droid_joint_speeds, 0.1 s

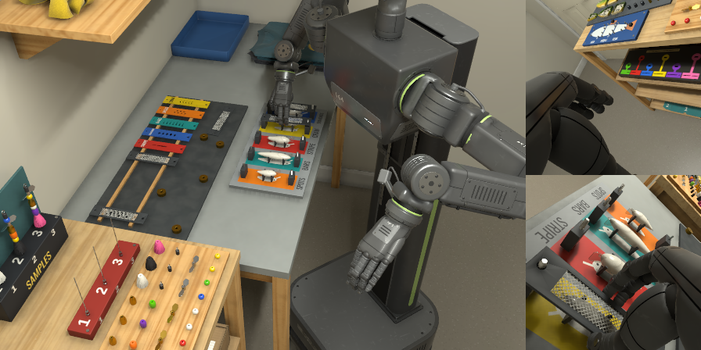R joints 71 136 -136 131 126 -24 -102, 96 -354 876, -1 4 -100, 71 71 2, 34, tips 12 15 104, 20 61 105, 5 62 106, -9 35 47, -18 35 43. L joints 118 104 -103 136 -109 77 -137, 380 389 1112, 0 0 -100, -99 -17 0, 81, tips 13 10 103, 18 -89 104, 3 -90 105, -11 -90 102, -24 -88 86. Torso joints 781. Base. Camera 882 887 1963, -36 -65 -67, -86 51 -2

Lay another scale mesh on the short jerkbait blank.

[-0.02, -0.05, 0.01, -0.02, 0.02, -0.02, 0.05, 0.75, -0.005, -0.050, 0.005, 0.000, 0.031, 0.005, 0.000, 0.025, 0.005, 0.000, 0.000, 0.000, 0.000, 0.000, 0.000, 0.00, 0.00, 0.00, 0.00, 0.00, 0.00, 0.00, 0.00, 0.000, 0.000, 0.000, 0.000, 0.000, 0.000, 0.000, 0.000, 0.000, 0.000, 0.000, 0.000, 0.000, 0.000, 0.000, 0.000, 0.000, 0.000, 0.00]
